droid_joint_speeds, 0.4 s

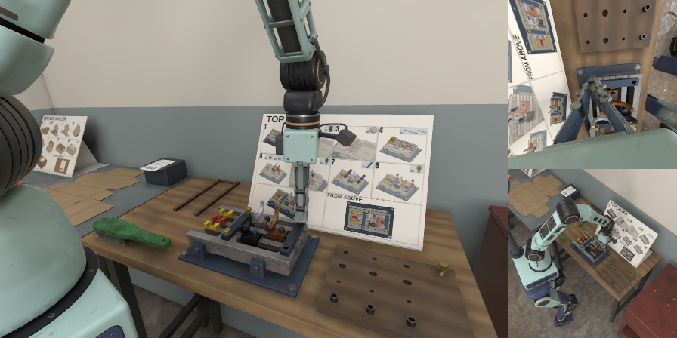R joints 26 32 23 113 -19 39 -107, 470 -50 82, -1 1 -100, -90 -44 1, 12. Torso joints 382. Base. Camera 53 -311 360, 68 64 -34, 67 -74 -6

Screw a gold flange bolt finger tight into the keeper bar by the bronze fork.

[-0.44, -0.07, -0.53, 0.01, 0.41, -0.06, 1.83, 0.94, 0.000, 0.000, 0.000, 0.000]
